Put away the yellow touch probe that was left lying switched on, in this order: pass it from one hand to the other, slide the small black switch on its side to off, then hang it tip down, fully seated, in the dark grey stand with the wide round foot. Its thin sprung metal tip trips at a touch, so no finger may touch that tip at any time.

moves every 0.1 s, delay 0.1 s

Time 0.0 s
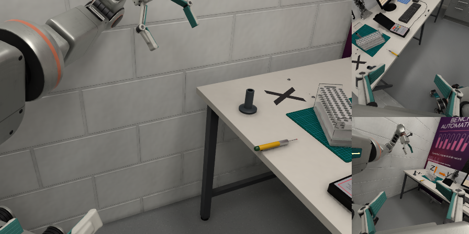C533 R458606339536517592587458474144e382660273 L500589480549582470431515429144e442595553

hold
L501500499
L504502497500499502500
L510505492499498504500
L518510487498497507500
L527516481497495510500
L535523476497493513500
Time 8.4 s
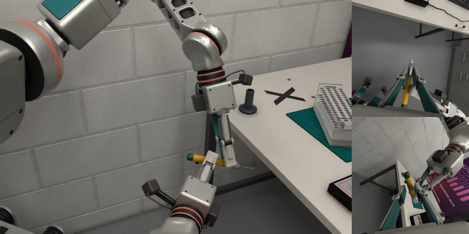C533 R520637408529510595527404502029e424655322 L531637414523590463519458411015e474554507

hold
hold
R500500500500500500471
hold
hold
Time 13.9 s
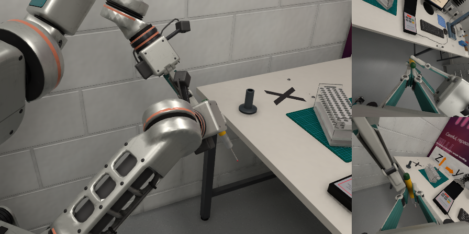C533 R522614417535547581585448493014e438627325 L511609419559578478519460410000e454537513

R505523471506501511500 L510521534509486494540e513508496
R503521472507501512500 L523524543510484493540e513509497
R502515478506501511500 L532524549510485493530
R500511482505501510500 L536524551510486493500
R499507485504501508500 L537524552510488493500
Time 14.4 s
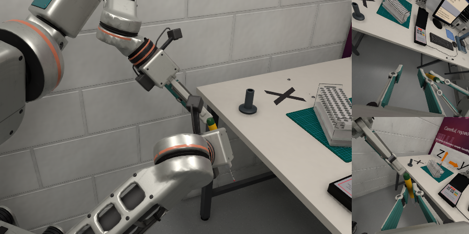C533 R524621407530545584591461489014e437631321 L515617432567574498532469411061e458540512

R499505488503500508500 L537524553509489494500
R498503491503500507500 L536523554509491495500
R498501492503500507500 L536522555508492495500
R497499493503501506500 L534522556508494496500
R497498493503501506500 L533522556508495496500
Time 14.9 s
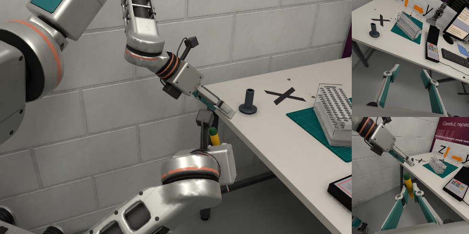C533 R523623402525544586595472486014e436632319 L531627455571568518543477413070e460544514

R497497495503501506500 L531522557508497497500e499513517
R496496495503501506500 L530522558507498498500e496513520
R496495496503500506500 L527521559507500499500e493516524
R495494497503500506500 L525521560506501499500e491520528
R495493499503500506500 L523521561506502500500
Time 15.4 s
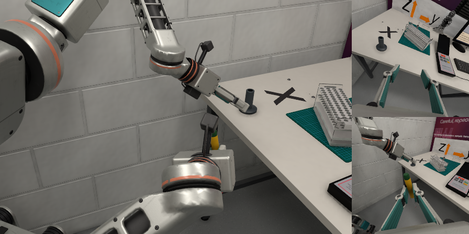C533 R522622400523542588597482484014e436632318 L543637479573563527546484413070e459550522

R495492499503501505500 L520521561505504501500
R495491499503501505500 L517520562505506502500e478526536
R495490500503501505500 L515520562505508502500e474524535
R494490500503500506500 L512520563504509503500
R494489501503500505500 L508519563504510504500
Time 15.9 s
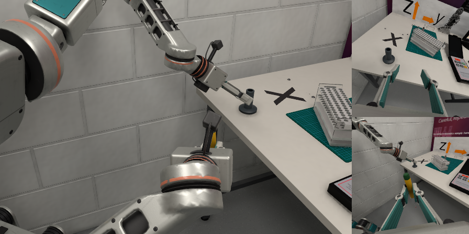C533 R520619399520540589598490482014e435631317 L552645505573562527540492409070e451561537

R494489502503500505500 L504518561503511505500
R494489502502500504500 L502516556503512506500
R495490502502500504500e501500503 L500514548502511506500
R496491501502500503500 L499510540502510505500
R497494501 L498507529501507503500
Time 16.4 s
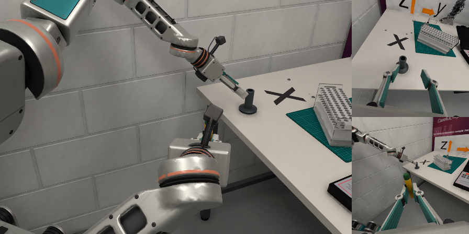C533 R517614400518539591598498482014e436630317 L553653529572567517525498403070e440564545

R498496500501500502500 L498504519501505502500
L499502510
hold
hold
hold
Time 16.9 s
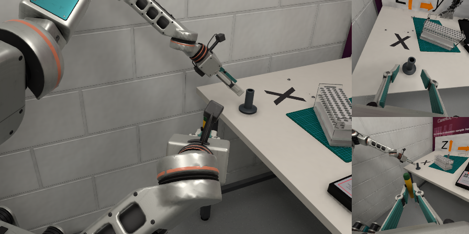C533 R516612400516538591598501482014e436630318 L553655538571569513518500402070e439561545

L500499500
hold
L503503501500500500492
L510510502
L518518502e517518500
L526526503
L529528503
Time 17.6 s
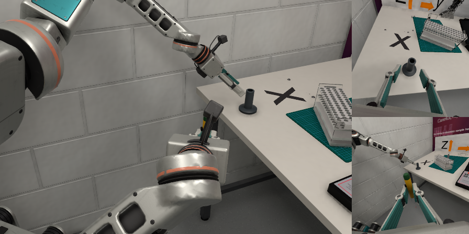C533 R516612400517538591598501482014e436630318 L556658538571569513518500402062e441564545

L527526504
R500499501 L521520504
L515514503
L510509502
hold
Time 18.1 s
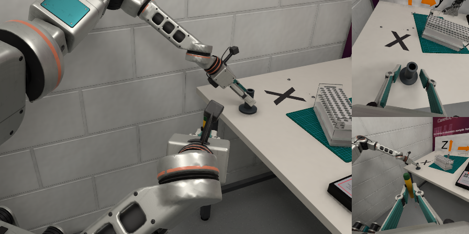C533 R516612400516538591598501482014e436630318 L566668540571569513518500402062e450576545

hold
hold
L500500500500500500460
L500500500500500500460
L500500500500500500460
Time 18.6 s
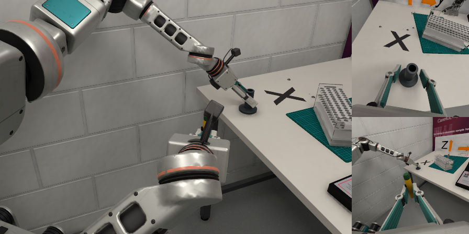C533 R516612400516538591598501482014e436630318 L567669540571569513518500402061e451578545

L500500500500500500460
L500500500500500500469
hold
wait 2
R500499501500501500500 L499497498500501500500
R500497504500502500500 L498491495500502500500
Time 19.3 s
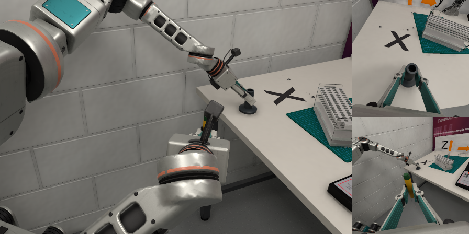C533 R516612400516538591598501482014e436630318 L567669540571569513518500402028e451578545

R499494507 L494483485500504500500e495479496
R499492509500503499500 L489476471500508500500e493473495
R499492510500503499500 L482474458500512500500e489471496
R499493510500503500500 L477477448500515500500e487474497
R500494510500503500500 L475480442500517500500e487476497
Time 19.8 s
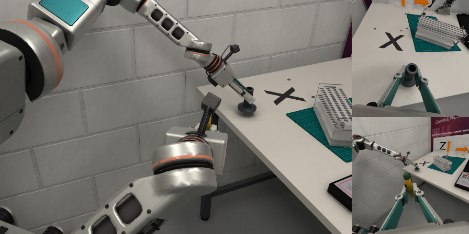C533 R516610403520538591598500479014e436630319 L564663532572569507510500400028e448571544

R500494509 L474482438500518500500e489479496
R499494508500502500500 L473483437500518500500e491481495
R499495507500502500500 L473486436499518500500e493483495
R500496506500502500500 L473487436499518500500e496485494
R500496506500502500500 L473488435499519500500e499487493
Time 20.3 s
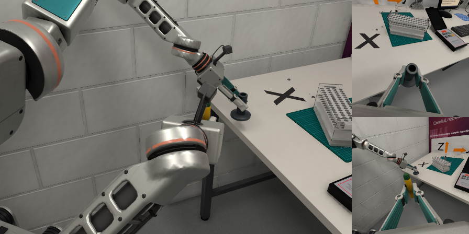C533 R516608407523538590597501475014e437630321 L554655506571569489485500401028e444562542

R499495506 L472488436500519500500e501486491
R499496506500502500500 L472489436500519500500e503487490
R500496506 L473490436500518500500e505487489
R500496506500502500500 L472490435500518500500e508488487
R500496505 L472490435500519500500e510488485
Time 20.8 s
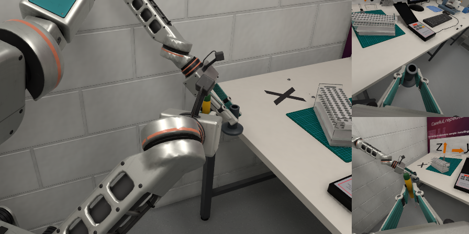C533 R516606409525538589596501473014e437630323 L543651479566569471459500409028e444557539

R500496505500502500500 L472490436500519500500e512488483
R499496505 L472490436499519500500e514488481
R499496505 L472491436499518500500e516488479
R500496505500501499500 L472491436499518500500
R500496505500502499500 L472491437500519500500
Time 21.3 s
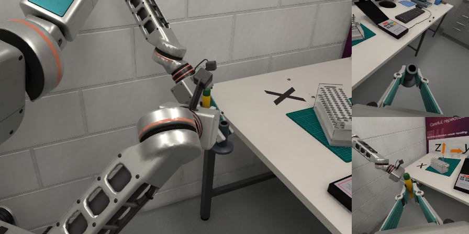C533 R516604412527538589596501471014e437629324 L532647452556569455437500423028e450551532

R500496505 L472492438500518500500
R499496504 L473492441499517500500
R499497504500501500500 L476492448499515500500
R500497503 L481493456499513500500
R500498503 L485494466499510500500
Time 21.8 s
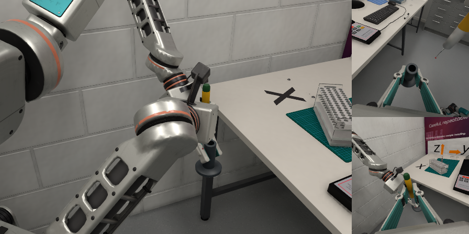C533 R516603414529538588595500469014e438629325 L521644426543570442419500441028e458547521

R500498502 L490496476499507500500
L494497487500505500500
L498498494
L499498498500501500500
hold
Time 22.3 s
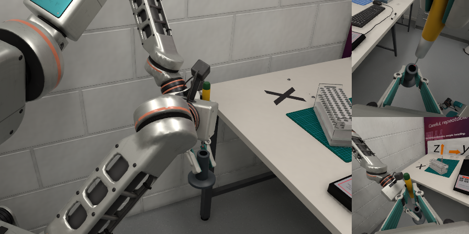C533 R516602414529538588595500469014e438629326 L517643416536569438413500450028e461544514

hold
R500506500
R501513499
R501521499501500501500
R502525499
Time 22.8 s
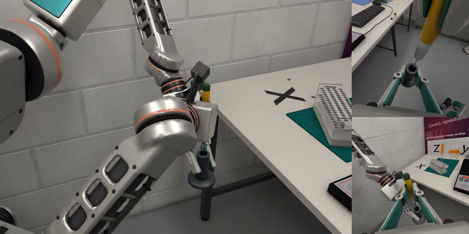C533 R516604414529538588595500469014e437630325 L516643416536569438413500450028e461544514

R501525500
R500521500e495515502
R499515500e496512503
R500510500
hold
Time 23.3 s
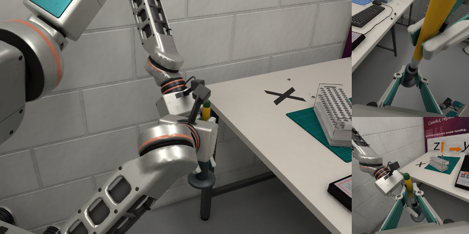C533 R517613414529538588595501469014e435636326 L517643416536569438413500450028e461544514

R500502500
hold
hold
R500501500
R499502501499500501500
R499504501
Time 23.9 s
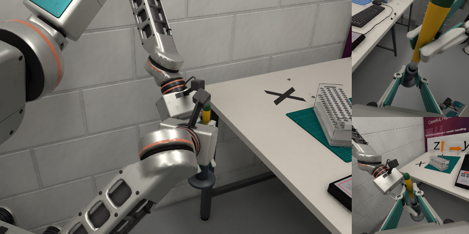C533 R517615414529538588595501469014e435637326 L517643416536569438413500450028e461544514

R499505501
R500507500
R500507500
R500507500
R499506500
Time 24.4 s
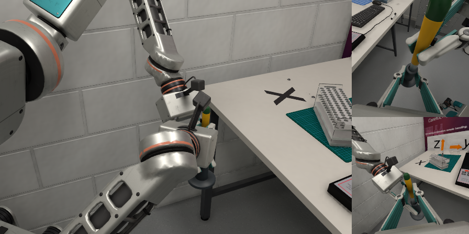C533 R517617414528539588595502469014e434638326 L517643416536569438413500450028e461544514

R499506500
R500507499
R500507500
R500507500
R500506500
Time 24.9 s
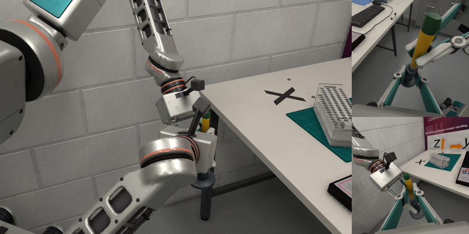C533 R517620414528539588595502469014e434640326 L517643416536569438413500450028e461544514

R499506499
R499507499
R499507500
R500507500
R500506500
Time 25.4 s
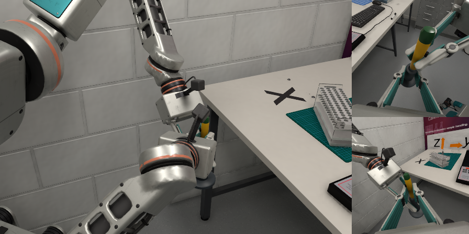C533 R516623414528539588595502469014e433642326 L517643416536569438413500450028e461544514

R500505500
hold
R500502500
hold
R500500500 L500499500
hold
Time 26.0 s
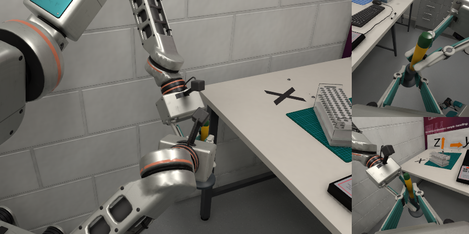C533 R517625414528538588595501469014e432642326 L517643416536570438413500450028e461544514

hold
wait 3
R499499500500500500531
hold
hold
R500500500
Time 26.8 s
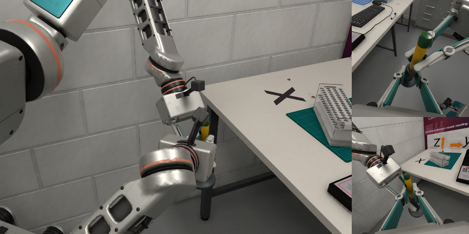C533 R516625414529539588595501469017e432642325 L517643416536569438413500450028e461545514

hold
hold
hold
R498498496
R496495490
R493492482
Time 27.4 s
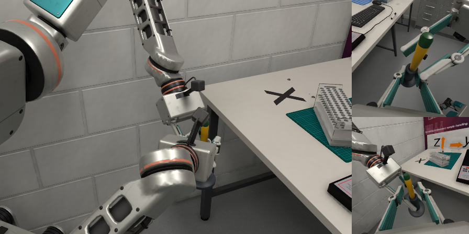C533 R516625414528539588595501469045e432642325 L517643416536569438413500450028e461545514

R491489476
R491489476
R493490478500500500500
R495493485 L501499505500498500500
L504500513500496500500
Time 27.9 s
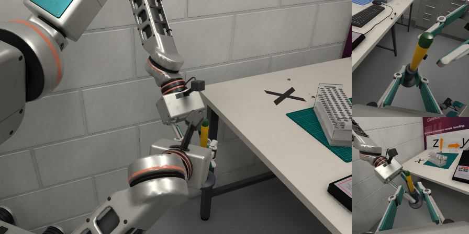C533 R514621405529539588595501468045e431642318 L517643416536569438413500450028e461545514

L509501524500494500500
L514503534500491500500
L519504544500488500500
L523505552500485500500e483512529
L525506558500483500500e481512530
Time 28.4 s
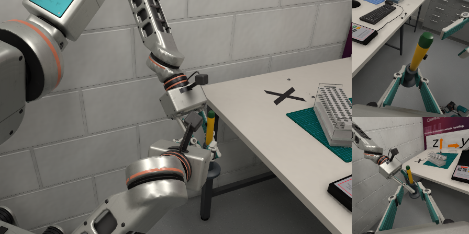C533 R513620403529539588595501468045e431642317 L522645428543570443420500440028e458547521

L526506561500482500500e481512527
L526506561500482500500e481512526
L526506562500482500500e482512523
L526507562501482500500e484512520
L526507562501482499500e485512519
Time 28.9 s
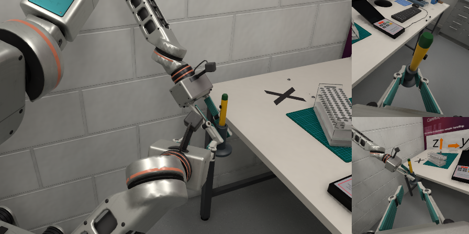C533 R513620403529539588595501468045e431642317 L532648454556569455438499422028e449552533

L526507562501482499500
L526507562500482500500
L526507562500482500500
L526508562500482500500e494511510
L526508562501482499500e496512509
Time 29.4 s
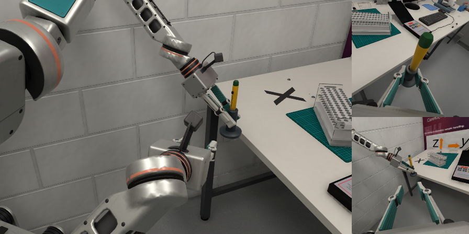C533 R513620403529539588595501468045e431642317 L543651481566570471460499408028e444557540

L526508562501483499500
L525508561501483500500
L525509561500482500500
L525510561500482500500e505515505
L525511561500482499500e507517504
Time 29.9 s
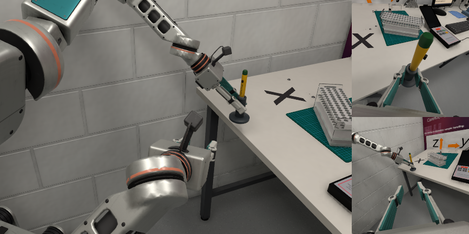C533 R513620403529539588595501468045e431642317 L553655504570570487482500402028e443562543

L524512560501483499500
L523514557501484500500
L521514551500485500500
R499499500 L518515544500487499500e510522503
L513515535500490499500
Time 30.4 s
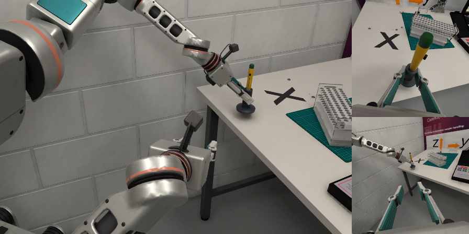C533 R513620403529539588595501468045e431642317 L563662531571570506508500400028e447570544

L510515526501492499500
L507513516
L504510508500497500500
L501505503
L500501501
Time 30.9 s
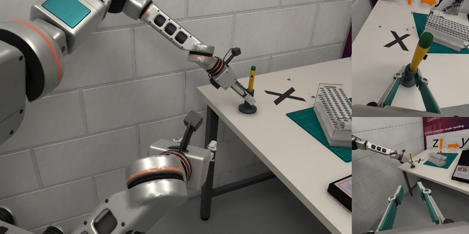C533 R513620403529539588595501468045e431642317 L567669540571570513517500402028e450578545

hold
hold
L500501500500500500540
L500501500500500500540
L500501500500500500540
L500501500500500500536
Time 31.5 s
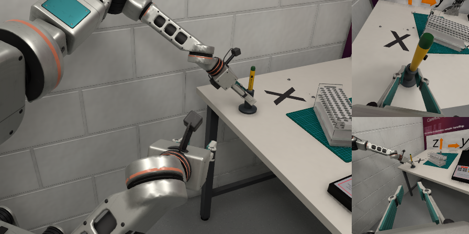C533 R513620403529539588595501468045e431642317 L567669540571569513518500402040e450579546

hold
hold
hold
hold
hold
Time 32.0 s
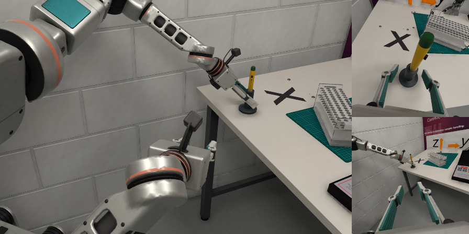C533 R513620403529539588595501468045e431642317 L567669540571569513518500402076e450579546

L494494499
L487485497
L478471496
L471460495e477453495
L468455495
L468454496
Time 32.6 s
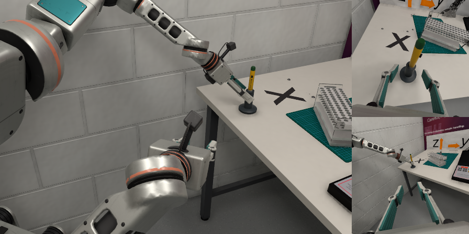C533 R513620403529539588595501468045e431642317 L561661539571569513517500402076e445571546

L472459497
L477466498
L483475498e485469487
L489482498
L494490499
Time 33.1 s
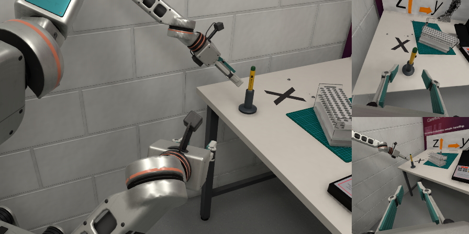C533 R513620403529539588595501468045e431642317 L550645537571569513518500402076e434553542

L497495499
hold
hold
hold
L500500500
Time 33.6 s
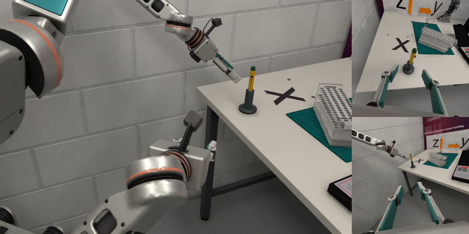C533 R513620403529539588595501468045e431642317 L548642537571569513518500402076e433549540

hold
hold
hold
hold
hold
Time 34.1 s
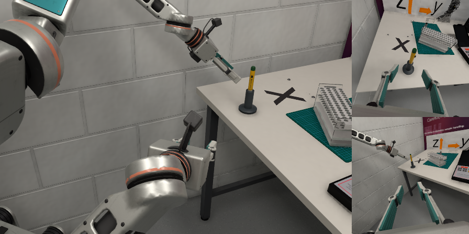C533 R513620403529539588595501468045e431642317 L548642537571569513518500402076e433550540

hold
hold
hold
hold
hold
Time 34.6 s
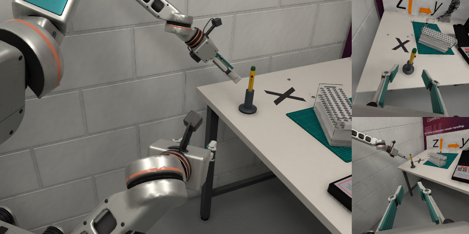C533 R513620403529539588595501468045e431642317 L548642537571569513518500402076e433550540

done
